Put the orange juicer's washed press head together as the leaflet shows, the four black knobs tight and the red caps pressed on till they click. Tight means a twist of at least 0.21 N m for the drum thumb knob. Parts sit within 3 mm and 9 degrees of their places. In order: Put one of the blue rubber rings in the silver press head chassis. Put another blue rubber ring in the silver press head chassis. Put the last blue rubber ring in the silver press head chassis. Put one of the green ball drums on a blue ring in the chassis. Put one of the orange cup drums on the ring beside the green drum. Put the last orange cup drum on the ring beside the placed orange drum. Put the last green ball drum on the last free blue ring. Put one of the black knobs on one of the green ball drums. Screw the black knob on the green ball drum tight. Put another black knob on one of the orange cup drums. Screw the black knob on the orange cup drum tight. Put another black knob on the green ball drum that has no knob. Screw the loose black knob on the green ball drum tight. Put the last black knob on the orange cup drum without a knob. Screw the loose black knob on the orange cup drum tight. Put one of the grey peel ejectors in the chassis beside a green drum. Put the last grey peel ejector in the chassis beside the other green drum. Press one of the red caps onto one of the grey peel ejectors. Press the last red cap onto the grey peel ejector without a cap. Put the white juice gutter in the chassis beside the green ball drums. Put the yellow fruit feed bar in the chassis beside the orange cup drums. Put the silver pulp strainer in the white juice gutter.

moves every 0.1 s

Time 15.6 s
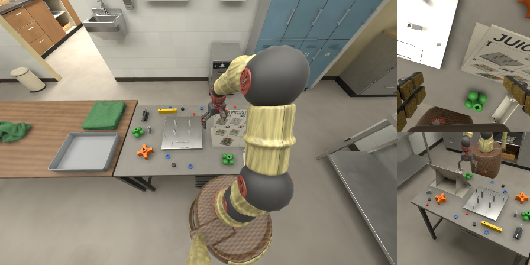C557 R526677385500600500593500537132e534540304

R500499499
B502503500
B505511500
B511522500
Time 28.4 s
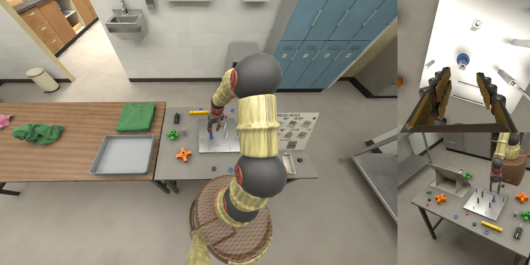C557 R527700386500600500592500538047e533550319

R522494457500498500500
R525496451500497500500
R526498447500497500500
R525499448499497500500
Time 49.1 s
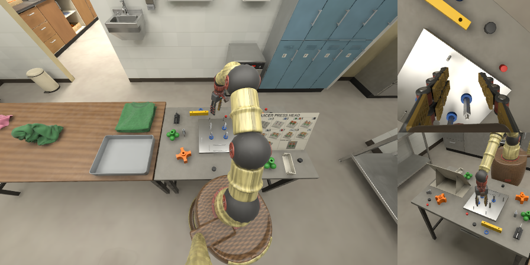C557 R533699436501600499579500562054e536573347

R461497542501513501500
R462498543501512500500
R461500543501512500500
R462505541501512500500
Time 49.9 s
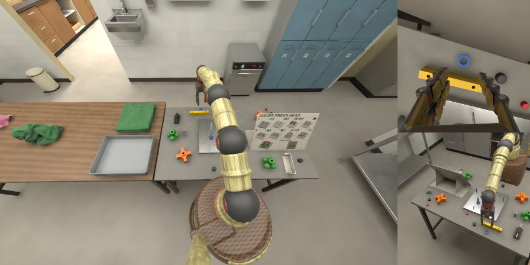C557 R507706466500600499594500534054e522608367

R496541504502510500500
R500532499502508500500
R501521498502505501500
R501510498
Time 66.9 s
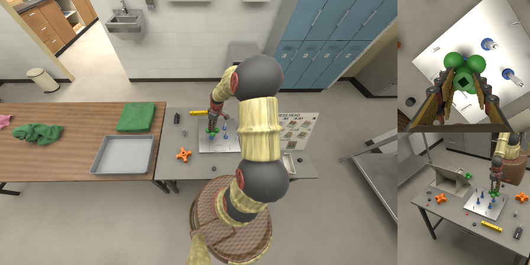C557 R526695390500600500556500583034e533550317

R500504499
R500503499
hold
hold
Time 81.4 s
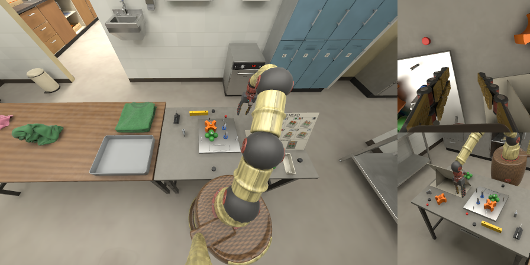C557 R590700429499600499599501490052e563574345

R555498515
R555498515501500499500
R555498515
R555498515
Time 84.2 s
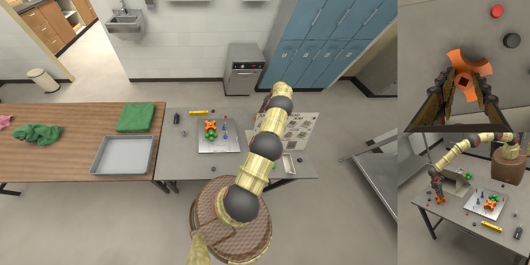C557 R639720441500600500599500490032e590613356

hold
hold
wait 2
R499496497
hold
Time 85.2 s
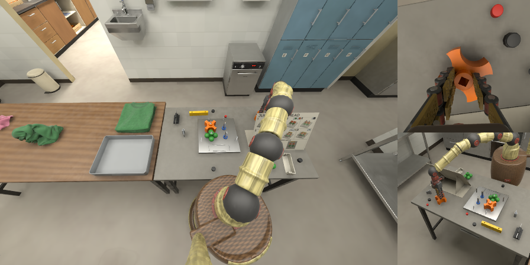C557 R639719441500600500599500490032e590612355

R499479498
R499464498501497500500
R498453498500494500500
R496444498500492500500
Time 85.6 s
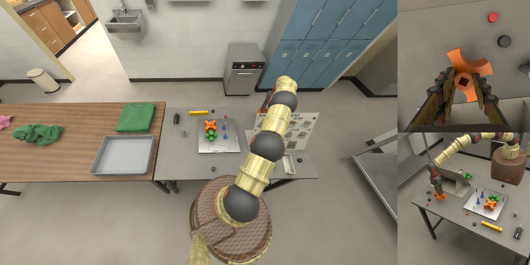C557 R639708441500600500600500494032e588604353

R491443496500491500500
R480449491500491500500
R468458487500492500500
R455473483499492500500
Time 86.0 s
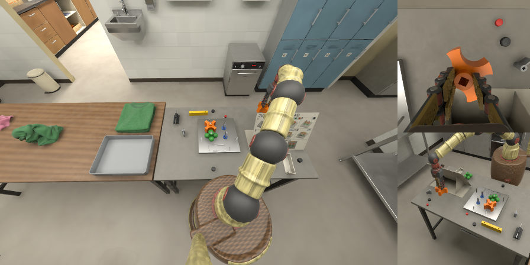C557 R629687438501600501600499507032e583588349

R448485481499491500500
R445494479499491501500
R446496479499491501500
R446497479500491501500
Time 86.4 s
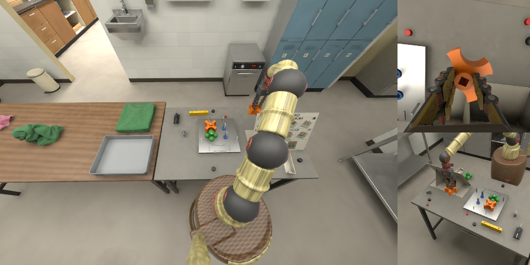C557 R608685430501600500598499520032e572573342

R446497479500491501500
R445497479499492501500
R445497479499492500500
R445498480499491500500
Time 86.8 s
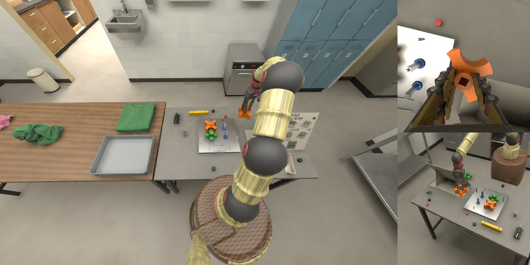C557 R586685423501600500595499531032e561564336

R445498479500491501500
R446497480500491501500
R447498479500492501500
R451500481499492501500
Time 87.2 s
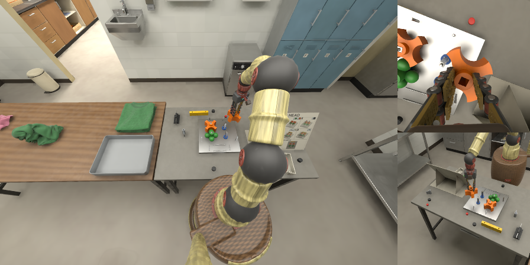C557 R565685415501600501590499543032e551557330

R456503483499493501500
R469506489500495501500
R482507493500497500500
R493505496500498501500
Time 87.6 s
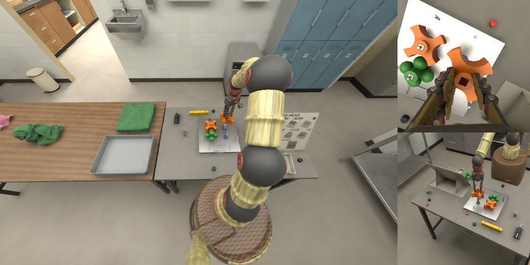C557 R554689412501600500587500549032e545555328

hold
hold
hold
hold
hold
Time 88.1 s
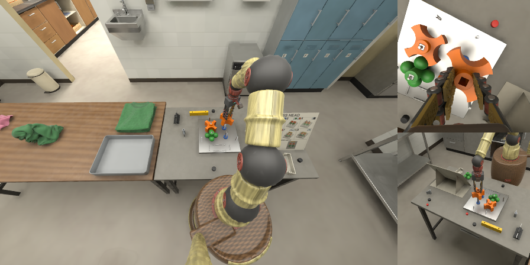C557 R554689412500600500587500549032e545556328

hold
R500498499
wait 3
R499503499500501499500
R499507499
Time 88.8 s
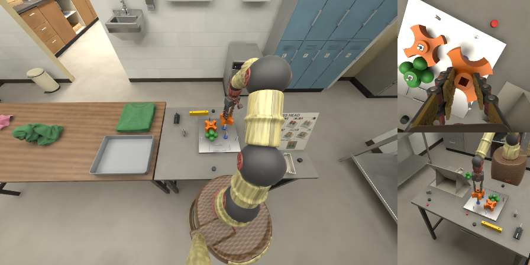C557 R554690412500600500587500549032e545556329

R499511499500501500500
R499510499500501500500
R499508498500501500500
R499505498
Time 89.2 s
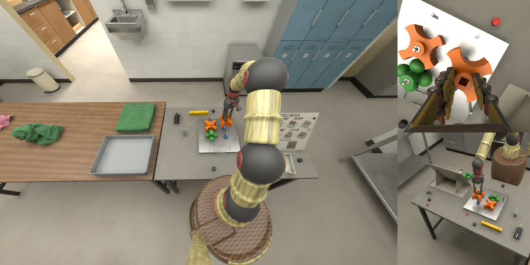C557 R554695412500600500588500547032e545558331

R499503498
R499503498
R500502499
hold
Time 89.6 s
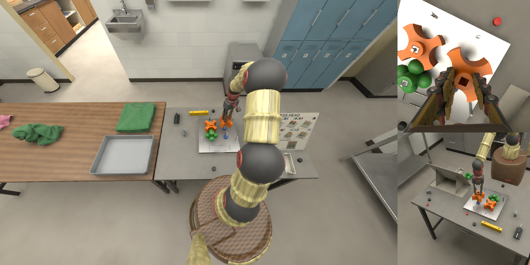C557 R554697412500600500588500548032e545559332

hold
hold
R499505498
R499514498
R499523498
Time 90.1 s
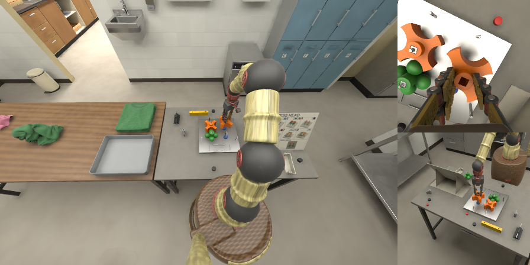C557 R554700412500600500588500547032e545561333

R500524499
R500521499
R500516499500500500515
R499511498500500500512
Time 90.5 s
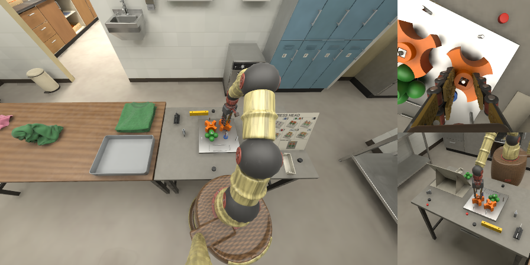C557 R554709412500600499588500548032e546566337

R499506498
R500502498
R500499499
hold
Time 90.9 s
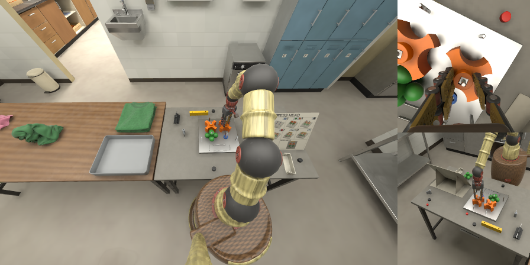C557 R554711412500600499588500548036e546567339

hold
hold
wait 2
R499490499
R500479498501500500510
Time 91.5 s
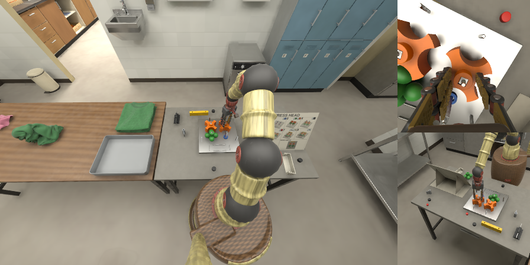C557 R554711412500600499588500548044e546567338

R501464498
R503455494500499500500
R512453486
R522460475499498500500
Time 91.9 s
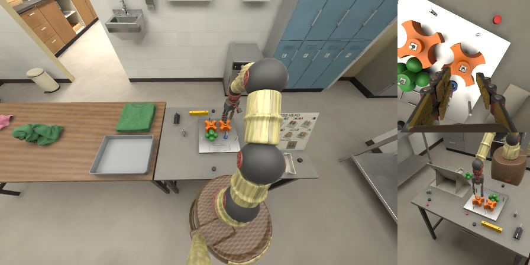C557 R556695410500600500588500548049e546558329

R532474465500498500500
R538486459500498500500
R541495455499498500500
R541497455499497500500
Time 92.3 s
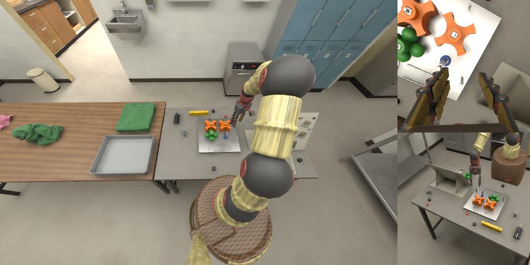C557 R570688395499600500586500551054e551550317

R541499455
R541499455500498499500
R541499455499498499500
R541499454499497499500
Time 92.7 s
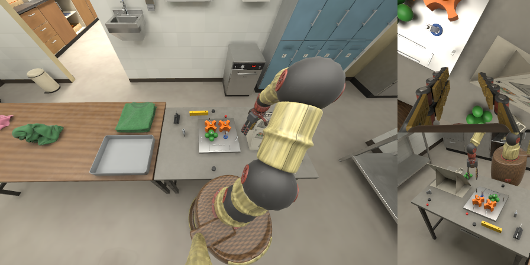C557 R586688377499600500584501554054e557546307

R542499455499497499500
R542499455
R541499455499498499500
R541499455500498499500
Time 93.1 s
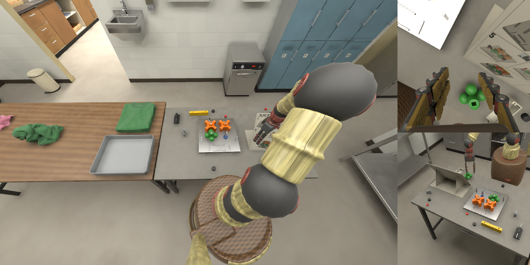C557 R603688360499600500583501557054e562544299

R541501455500497499500
R540505456
R535516461499498499500
R529528468499498499500
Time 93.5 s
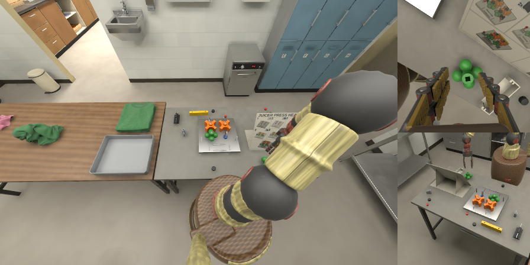C557 R617690345499600501581500559054e568545294

R519539479499498499500
R511542488499498499500
R503534494
R500523497500499498500
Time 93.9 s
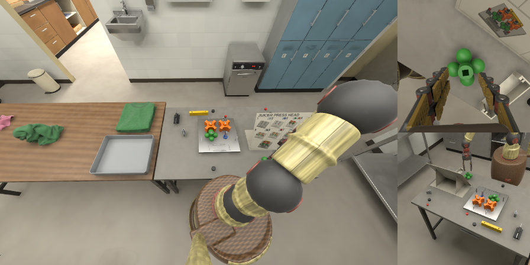C557 R624705337498600500579501561054e578552298

R499510498
R499503498
hold
hold
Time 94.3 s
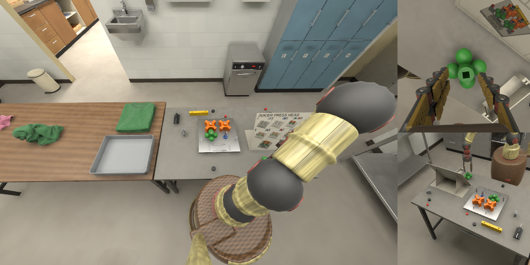C557 R624710337500600500579500562054e579554299

hold
hold
R502505499
R504512499
R504518499
